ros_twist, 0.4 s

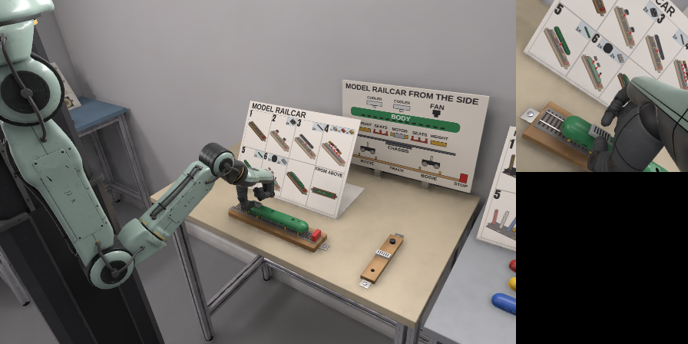R 120 463 62, 0 4 -100, 1 100 4, 10, tips 22 36 129, 24 76 131, 8 53 82, -14 49 73. Base. Camera 807 -178 723, -62 60 -51, 74 67 -12

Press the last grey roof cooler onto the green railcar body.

twist: {linear: {x: 0.081, y: 0.013, z: 0.058}, angular: {x: 0.00, y: 0.00, z: 0.00}}
gripper: {position: 0.014}
thumb: {thumb_x: 0.000, thumb_y: -0.009, thumb_z: 0.000}
index: {index_x: -0.002, index_y: 0.008, index_z: -0.003}
middle: {middle_x: 0.000, middle_y: 0.000, middle_z: 0.008}
ring: {ring_x: 0.000, ring_y: -0.002, ring_z: 0.009}
cmd_vel: {linear: {x: 0.000, y: 0.000}, angular: {z: 0.000}}
